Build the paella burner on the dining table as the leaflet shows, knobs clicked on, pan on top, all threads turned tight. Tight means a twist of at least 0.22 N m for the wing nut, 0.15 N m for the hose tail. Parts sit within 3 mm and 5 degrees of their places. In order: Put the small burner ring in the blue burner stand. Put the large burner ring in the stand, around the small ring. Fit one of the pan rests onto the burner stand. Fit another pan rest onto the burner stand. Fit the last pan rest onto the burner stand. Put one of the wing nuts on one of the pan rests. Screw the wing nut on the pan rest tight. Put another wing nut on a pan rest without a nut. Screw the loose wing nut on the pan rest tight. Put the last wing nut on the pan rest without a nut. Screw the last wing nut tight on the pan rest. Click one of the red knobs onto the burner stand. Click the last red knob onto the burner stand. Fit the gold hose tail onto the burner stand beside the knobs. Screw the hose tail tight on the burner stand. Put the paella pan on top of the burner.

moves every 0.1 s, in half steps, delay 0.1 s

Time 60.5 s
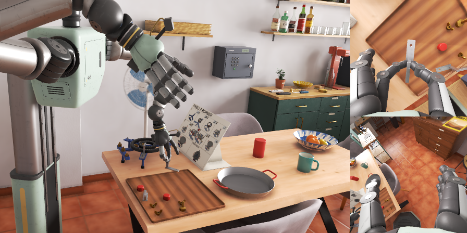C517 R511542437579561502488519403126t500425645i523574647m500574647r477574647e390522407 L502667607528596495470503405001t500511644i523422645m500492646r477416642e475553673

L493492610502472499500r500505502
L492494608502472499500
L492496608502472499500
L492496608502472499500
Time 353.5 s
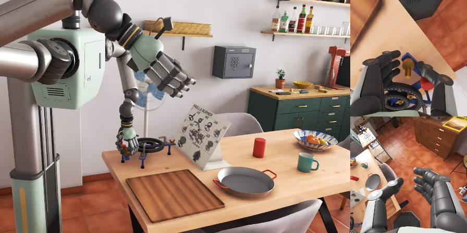C517 R511541438579561502488519403022t500480644i523519647m500519647r477519647e393526406 L447678642500600500405500530037t500528645i523474647m500473646r477474646e430551694

L498498501498392501500
L497500499499394498500
L498500501499402498500t500498500i500503500m500501500r500502500
L498500501498430501500t500495500i500506500m500505500r500505500
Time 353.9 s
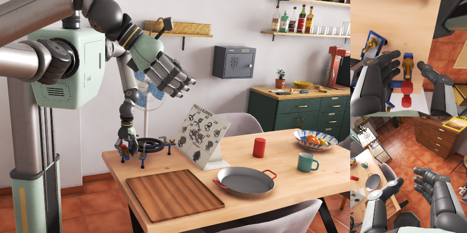C517 R511542438579561502488519403022t500480644i523519647m500519647r477519647e393526406 L447678642500600500412500452037t500528645i523474647m500473646r477474646e430551694

L498502501498460501500t500492500m500508500r500508500
L498502501500478500500i500506499m500510500r500504500
L498500501500490500500i500506500m500504500r500504500
L497498499500500500500t500496500m500499500r500504500
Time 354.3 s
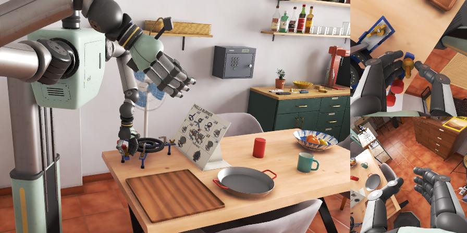C517 R511541438579561502488519403022t500480644i523519647m500519647r477519647e393526406 L447679642500600500429500429023t500521645i523481646m500480647r477480646e430551694

L497498499500514500500t500499500i500500499m500501500r500501500
L497500499500552500500t500494498i500501499m500505499r500502499
L498500501500588500500t500489495i500504498m500508497r500504498
L498498501502602499500t500487495i500505498m500509497r500505498
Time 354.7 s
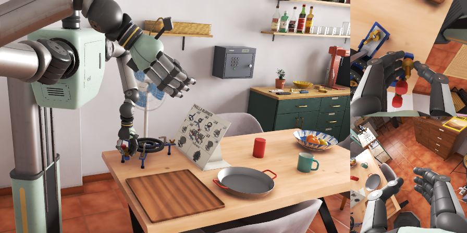C517 R510541438579561502488519403022t500480644i523519647m500519647r477519647e393526406 L447679642500600500413499450020t500518644i523483646m500480647r477483646e430551694

L500498500502606499500i500506499m500510497r500505499
L500498500500606500500m500511497
L500498500500604500500t500489496r500503500
L501498497499606498500m500512497
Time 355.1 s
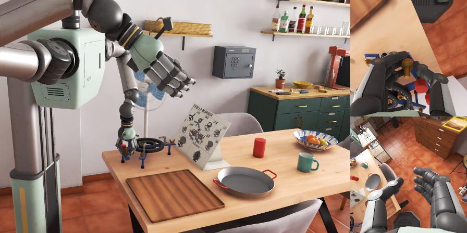C517 R510541438579561502488519403022t500480644i523519647m500519647r477519647e393526406 L446679642499600500404500526019t500517644i523489645m500480647r477488644e430551694

L501498497499606498500t500489496
L499498496500606500500t500488496i500501500
L499498496502606499500
L499498496502606499500m500512496r500501499
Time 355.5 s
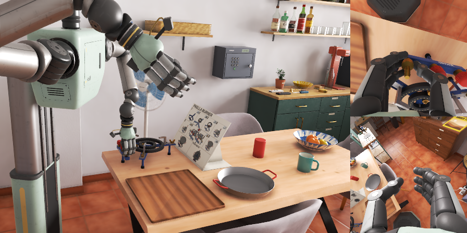C517 R511541438579561502488519403022t500480644i523519647m500519647r477519647e393526406 L447679643500600500460500592019t500517644i523490645m500480647r477490644e430551694

L498498494500606500500r500501500
L498498494500606500500t500489496m500511497r500500501
L496498495500606500500t500490496i500499500
L496498495500604500500t500491496m500510497r500499500
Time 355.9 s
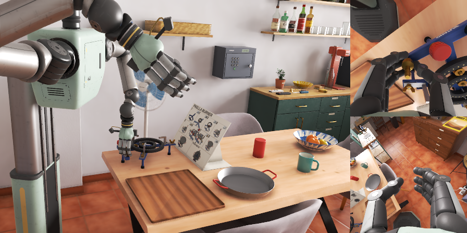C517 R511541438579561502488519403022t500480644i523519647m500519647r477519647e393526406 L447679643500600500538500593019t500517644i523491645m500481647r477490645e430551694

L496498495500606500500t500492497i500498500m500509497r500498500
L494498496502606499500t500493497
L494498496502606499500t500492497
L494498496500606500500t500490496m500510497r500501500
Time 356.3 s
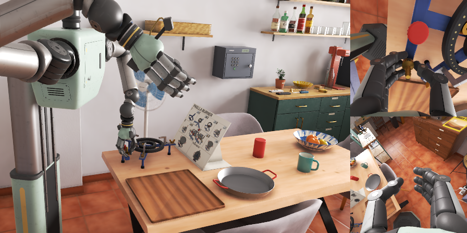C517 R511541438579561502488519403022t500480644i523519647m500519647r477519647e393526406 L447679642501600500588500547019t500518644i523489645m500481647r477488645e430551694

L495498498501600502500t500492497i500501500m500507498
L495498498500574500500t500498499m500502499r500501500
L495498498500544500500t500501500i500499500m500499500r500499500
L493498498500524500500r500498500
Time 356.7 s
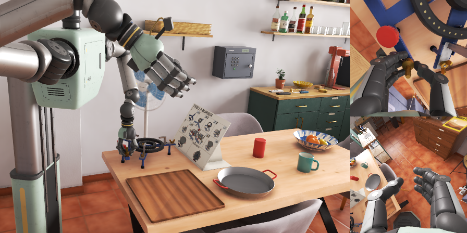C517 R511541438579561502488519403022t500480644i523519647m500519647r477519647e393526406 L447679642500600499599500486020t500519645i523489645m500480647r477489645e430551694

L495498498500510500500t500501500i500498500m500499500r500497500
L496498500500504500500i500498500m500498500
Lt500502499i500496500m500496500r500496500
Lt500507500i500490501m500493500r500490501
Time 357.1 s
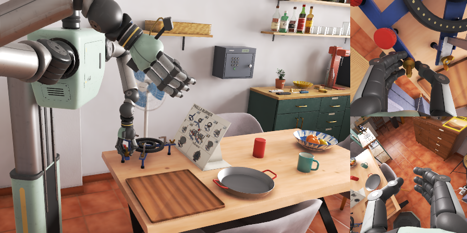C517 R511541438579561502488519403022t500480644i523519647m500519647r477519647e393526406 L447679642500600499597500477024t500521645i523487645m500479647r477486645e430551694

Lt500509500i500489502r500489502
Lt500507500i500490502m500497500r500491501
Lt500503500i500494501
L500500500500492500500t500499500
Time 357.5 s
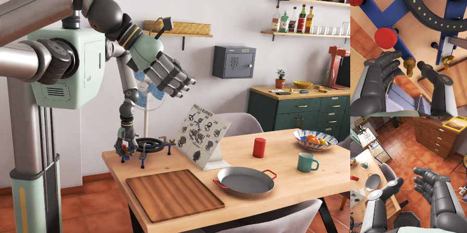C517 R510541438579561502488519403022t500480644i523519647m500519647r477519647e393526406 L446679642500600499597500478038t500529645i523475647m500473647r477475646e430551694

L500500500500454500500t500499500
L498500501500416500500i500499500r500499500
L498498501500398500500
L498498501500394500500
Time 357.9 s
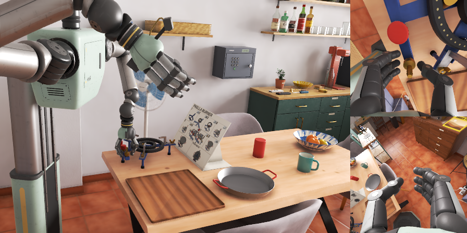C517 R511542438579561502488519403022t500480644i523519647m500519647r477519647e393526406 L447679642500600500598500520037t500528645i523474647m500473647r477474646e430551694

L498500501498392501500
L498500501497394499500
L498498501500394500500
L498498501500394500500
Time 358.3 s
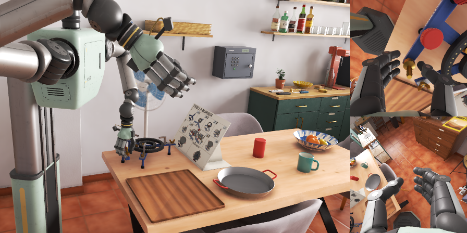C517 R511542438579561502488519403022t500480644i523519647m500519647r477519647e393526406 L447679642500600500554500584037t500528645i523474647m500473647r477474646e430551694

L500500500498394501500
L498500501498394501500
L497500499500392500500
L497498499500394500500
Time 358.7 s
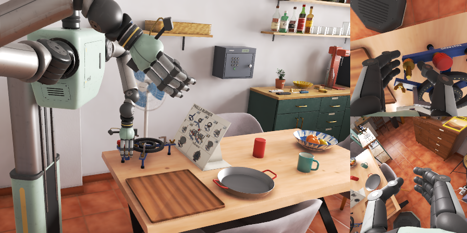C517 R511541438579561502488519403022t500480644i523519647m500519647r477519647e393526406 L447679642500600500476500597037t500528645i523474647m500473647r477474646e430551694

L498498501498394501500
L498500501498396501500
L498500501500394500500
L498498501500394500500
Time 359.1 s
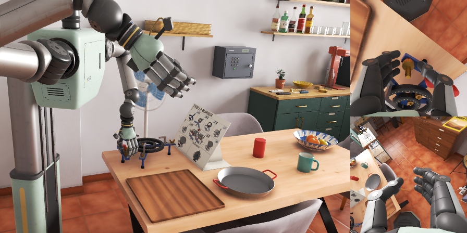C517 R511541438579561502488519403022t500480644i523519647m500519647r477519647e393526406 L447679642500600500409500541037t500528645i523474647m500473647r477474646e430551694

L498498501499394498500
L498500501499394498500
L497500499498394501500
L500500500498398501500t500498500i500502500m500503499r500501500
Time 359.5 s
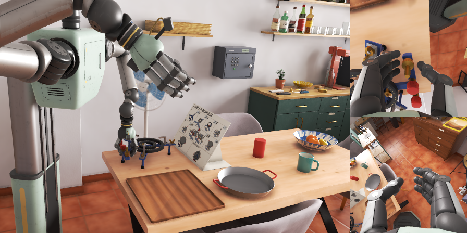C517 R510541438579561502488519403022t500480644i523519647m500519647r477519647e393526406 L446679642500600500407500463037t500528645i523474647m500473647r477474646e430551694

L500500500500426500500t500495500i500505500m500506499r500505500
L498500501500454500500t500492500i500508500m500509500r500508500
L498500501500476500500t500495500i500505500m500505500r500509500
L498500501502490499500t500495500i500505500m500505500r500504500
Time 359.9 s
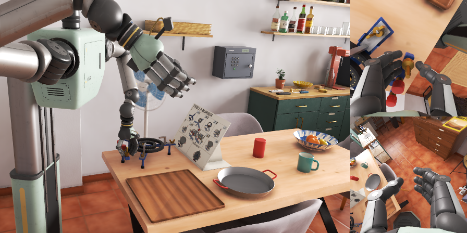C517 R511541438579561502488519403022t500480644i523519647m500519647r477519647e393526406 L447679642500600500428500431026t500523645i523479647m500479647r477479646e430551694

Lt500495500i500505500m500500499r500504500
L497498499500512500500t500499500i500501500m500501500r500499500
L497498499500548500500t500496498i500501499m500503499r500502499
L498500501500582500500t500491496i500503498m500507498r500505498
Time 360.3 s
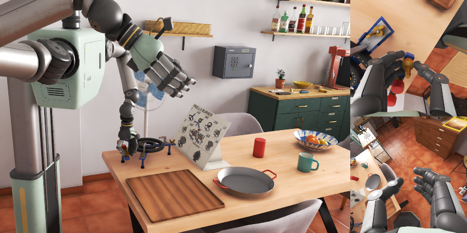C517 R511542438579561502488519403022t500480644i523519647m500519647r477519647e393526406 L447679642500600500424500435022t500520645i523483647m500480647r477483646e430552694

L498500501500598500500t500487495i500506498m500509498r500507498
L498498501500604500500t500489496
L500498500502602499500t500489496i500504499m500510497r500504499
L500498500502602499500t500489496i500503499m500512496
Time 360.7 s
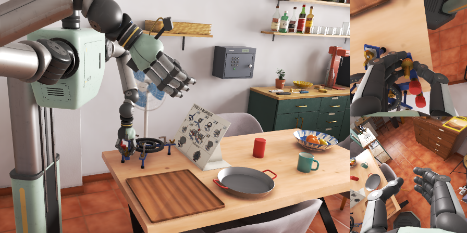C517 R510541438579561502488519403022t500480644i523519647m500519647r477519647e393526406 L446679642500600500401500512019t500517644i523488645m500480647r477489644e430551694

L500498500500602500500r500502500
L499498498500602500500m500512497
L501498497500602500500
L499498498501602502500t500488496i500501500r500501500
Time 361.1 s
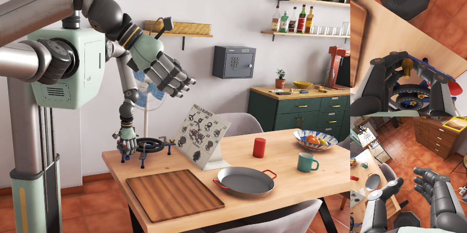C517 R511541438579561502488519403022t500480644i523519647m500519647r477519647e393526406 L446679643500600500430500571019t500517644i523490644m500480647r477491644e430551694

L499498496502602499500
L499498496502598499500t500491497m500509497
L499498496500574500500t500497499m500503499
L498500494500548500500t500500499i500499500m500499500r500499500
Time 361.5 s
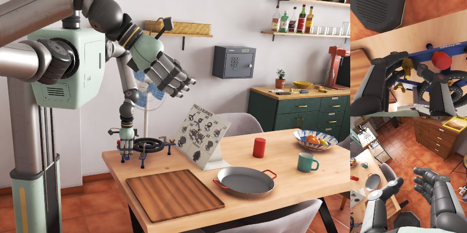C517 R511541438579561502488519403022t500480644i523519647m500519647r477519647e393526406 L447679643500600501495499600019t500517644i523491644m500480647r477491644e430551694

L496500495500526500500t500500499i500498500
L497498497500512500500t500500499m500499500r500498500
Lt500500499i500498500m500498500r500498500
Lt500502499i500496500m500496500r500496500
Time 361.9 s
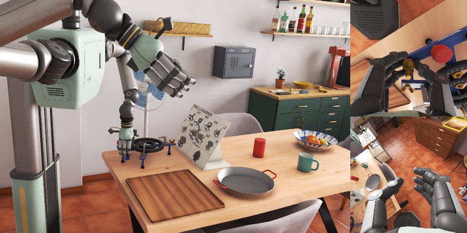C517 R511541438579561502488519403022t500480644i523519647m500519647r477519647e393526406 L447679642500600500513500599023t500520644i523489644m500479647r477490644e430551694

L497500499500500500500t500505500i500492501m500496500r500491501
Lt500506501i500491502m500498500r500489502
Li500492502r500491502
L490496502t500501501
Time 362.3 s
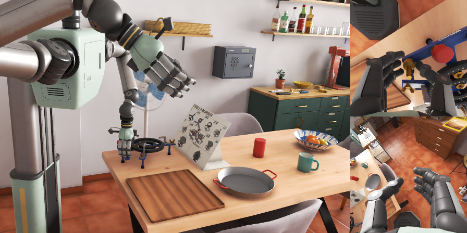C517 R511542438579561502488519403022t500480644i523519647m500519647r477519647e393526406 L447679642500600500513500599031t500525645i523481645m500476647r477481646e430551694

L484494502t500499500i500500501m500503500r500500501
L487496501499500503500t500495500i500505501m500506500r500505501
L494500500498502501500t500491500i500508500m500509499r500509500
L498500501500502500500t500489500i500505500m500506500r500506500
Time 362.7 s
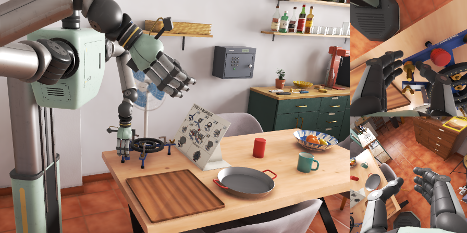C517 R510541438579561502488519403022t500480644i523519647m500519647r477519647e393526406 L445678642500600500513500599026t500524645i523481647m500480647r477481647e430550694

Lt500495500i500505500m500506500r500506500
L500498500500502500500t500502500i500505500m500505500r500504500
Lt500496498i500501499m500501499r500501499
L497500499500502500500t500491497i500501499m500502499r500502499
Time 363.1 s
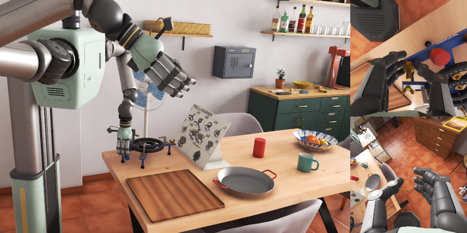C517 R511541438579561502488519403022t500480644i523519647m500519647r477519647e393526406 L444678642499600500514500599017t500520645i523488646m500485647r477487647e430550694

Lt500487496i500502499m500503498r500503498
Lt500491497i500501500r500502499
Lt500491497r500503499
Lt500490496i500501499m500505498r500504498
Lt500489496r500505498
L499498498499502498500t500486494i500503498m500507497r500507497
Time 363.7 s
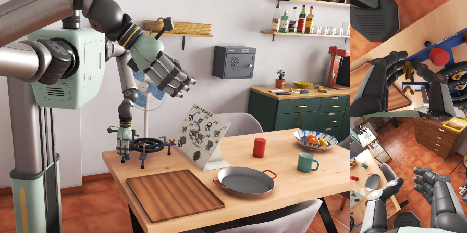C517 R511541438579561502488519403022t500480644i523519647m500519647r477519647e393526406 L444679643499600500515500599015t500517645i523489645m500485646r477487646e430550694

L500498500499504498500t500475487i500509497m500514495r500513495
L501498502500506500500t500464477i500515493m500521491r500520491
L503498501500510500500
L502498499500514500500t500467479m500523490r500521491
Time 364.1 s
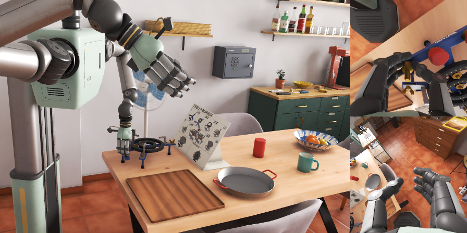C517 R510541438579561502488519403022t500480644i523519647m500519647r477519647e393526406 L445679643499600500519500598012t500514644i523500640m500484646r477487646e430550694

L502496499500518500500t500468480i500502500
L502496499500524500500t500469481i500499501
L500496500501530497500t500470482r500520491
L500496500501532497500
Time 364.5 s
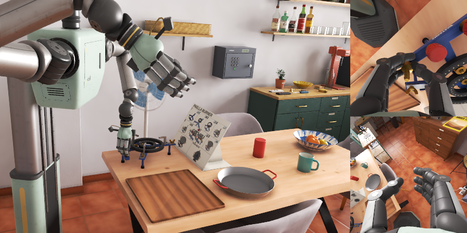C517 R511541438579561502488519403022t500480644i523519647m500519647r477519647e393526406 L445679644499600499534501594012t500513643i523504639m500484647r477487646e430549694

L500496500502532499500t500471483i500499501m500523490
L500496500500534500500t500475486i500497502m500521491r500517493
L500496500500534500500t500472484i500499501m500522491r500519492
L500496500502532499500
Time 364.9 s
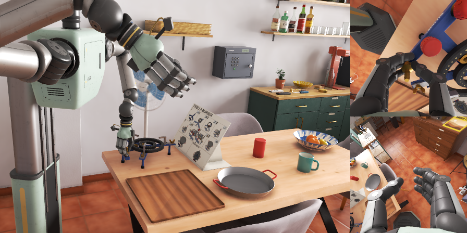C517 R511541438579561502488519403022t500480644i523519647m500519647r477519647e393526406 L445679644499600499556501583012t500514643i523502640m500484647r477487646e430549694

L500498500502532499500t500477488i500498501m500519492r500516493
L500498500502532499500t500482491i500495502m500517493r500513494
L500496500502532499500t500479490i500497502m500518493r500515494
L500496500500532500500i500498501
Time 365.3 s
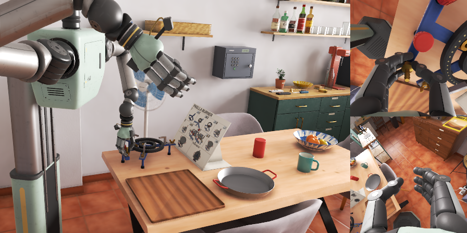C517 R511541438579561502488519403022t500480644i523519647m500519647r477519647e393526406 L446679644499600500574500567012t500514644i523499641m500484647r477487646e430549694

L501498502500532500500t500479490m500517493r500514495
L501498502500532500500
L501496502501532497500t500477488i500501499m500519492r500515493
L501498502501532497500t500475487i500502499m500520492r500516493
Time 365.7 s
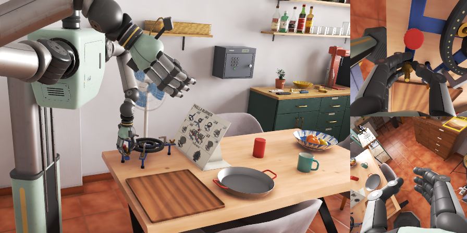C517 R511541438579561502488519403022t500480644i523519647m500519647r477519647e393526406 L446679645499600499588501547012t500514644i523498642m500484647r477487646e430549694

L501498502502532499500t500474486m500521491r500517492
L501496502500530500500t500475486i500502499r500516493
L501498502500524500500
L498498501502516499500
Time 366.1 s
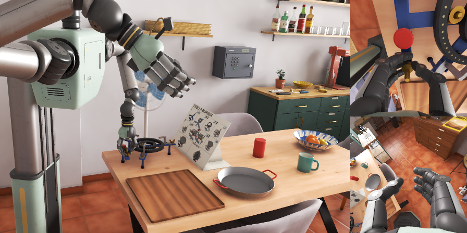C517 R511541438579561502488519403022t500480644i523519647m500519647r477519647e393526406 L447679645499600499597501525012t500514644i523500641m500484647r477488646e430549694

L498496501502512499500t500476487i500499500m500520491
L498500501500496500500
hold
hold
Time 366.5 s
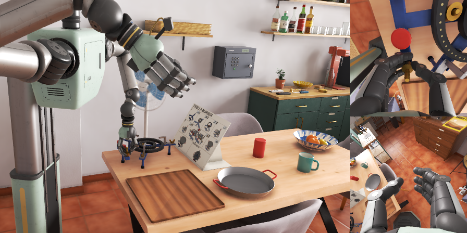C517 R511541438579561502488519403022t500480644i523519647m500519647r477519647e393526406 L447679645499600500597501524012t500514644i523500641m500484647r477488646e430549694

hold
hold
L498498501499514498500t500475487i500501500m500521491r500517493
L499496503501522497500
L499496503501516497500
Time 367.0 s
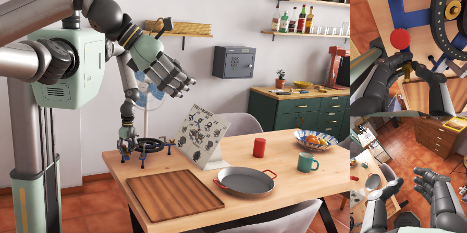C517 R511542438579561502488519403022t500480644i523519647m500519647r477519647e393526406 L447679645500600499598501519012t500514644i523500641m500484647r477488646e430549694

hold
hold
L497496503500496500500t500481491m500516494r500512495
L497496503500492500500t500493497m500506498r500504498
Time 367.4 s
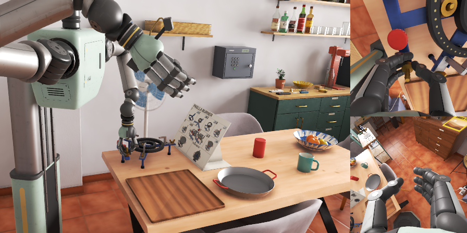C517 R511542438579561502488519403022t500480644i523519647m500519647r477519647e393526406 L447679645500600499599500516012t500514644i523500641m500484647r477488646e430549694

L499496503502494499500t500501500m500499500r500499500
Li500499500
L499498503i500498500
L497494503t500500499m500500499r500500499
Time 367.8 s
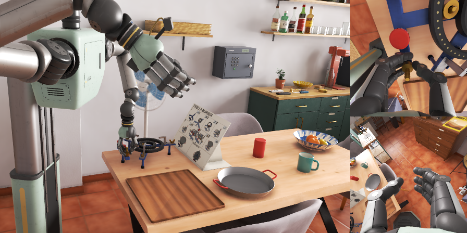C517 R510542438579561502488519403022t500480644i523519647m500519647r477519647e393526406 L447678645500600500598500519017t500516645i523500641m500482647r477486647e430549694

L497476503t500502500i500496501m500498500r500498500
L499452503t500501500i500497501m500499500
L500430500t500504499i500493501m500496500r500496499
L497420499t500508500i500484504m500493500r500493500
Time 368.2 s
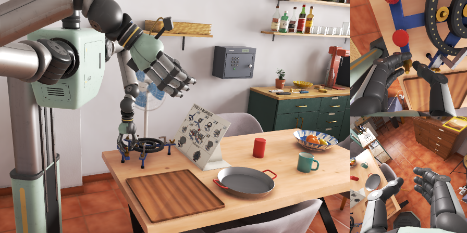C517 R511541438579561502488519403022t500480644i523519647m500519647r477519647e393526406 L447671645500600500598500519019t500518645i523496641m500481647r477484647e430544694

L497420499t500511500i500480504m500490500r500490500
L496430500t500512501i500480504m500489500r500489500
L496458500t500513501i500482502m500489500r500488500
L498486501t500510500i500487501m500491500r500490500
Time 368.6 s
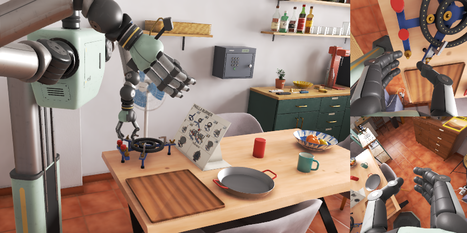C517 R511542438579561502488519403022t500480644i523519647m500519647r477519647e393526406 L447656645500600500598500519041t500529645i523475646m500470647r477473646e431527693

Li500492500m500496500
Li500496500m500499500
L498500501
B500500505
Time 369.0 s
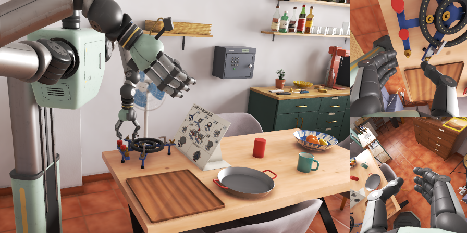C517 R511542438579561502488519403022t500480644i523519647m500519647r477519647e393526406 L447655645500600500598500519055t500537645i523465646m500464647r477465646e431525693

B500500515
B500500526
B500500536
B500500545
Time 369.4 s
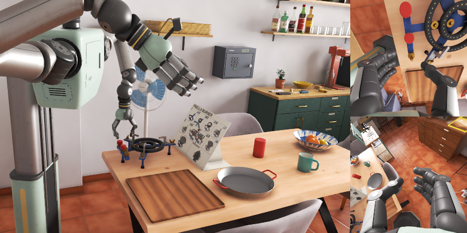C517 R517542444579561507493519402022t500480644i523519647m500519647r477519647e399526406 L441655648500600500597500524055t500537645i523465646m500464647r477465646e425525694

B500500554
B500500561
B500500567
B500500573
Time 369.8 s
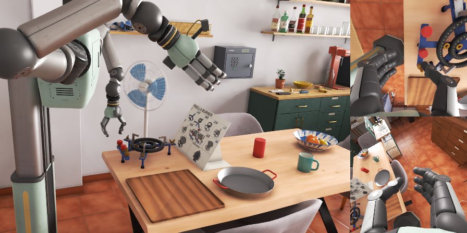C517 R533542466577561520510519402022t500480644i523519647m500519647r477519647e421526408 L424655654500600500591500540055t500537645i523465646m500464647r477465646e402525697

B500500577
B500500577
B500500578
B500500578
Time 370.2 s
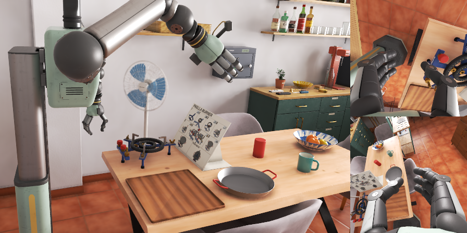C517 R549542501570561537533519407022t500480644i523519647m500519647r477519647e453526418 L399655658500600500579500561055t500537645i523465646m500464647r477465646e368525694

B500500575
B500500571
B500500567
B500500560
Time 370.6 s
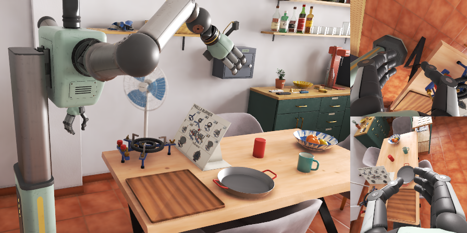C517 R556542536560561552553519417022t500480644i523519647m500519647r477519647e482526434 L375655656500600500564500577055t500537645i523465646m500464647r477465646e336525684

B500500552
B500500542
B500500534
B500500524
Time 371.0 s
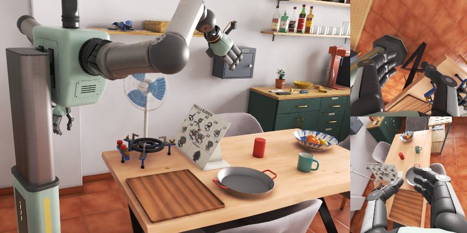C517 R557541560551561560564519426022t500480644i523519647m500519647r477519647e500526450 L360655651500600500551500586055t500537645i523465646m500464647r477465646e315525672

B500500513
hold
hold
hold
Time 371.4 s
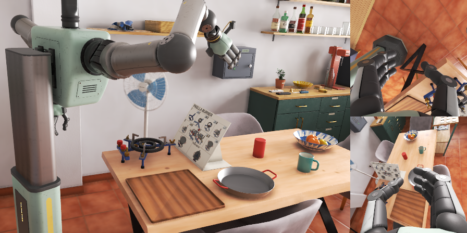C517 R556541566549561562567519428022t500480644i523519647m500519647r477519647e505526455 L356655650500600500549500587055t500537645i523465646m500464647r477465646e310525668

hold
hold
Re506506504
Re519524512
Re526532518
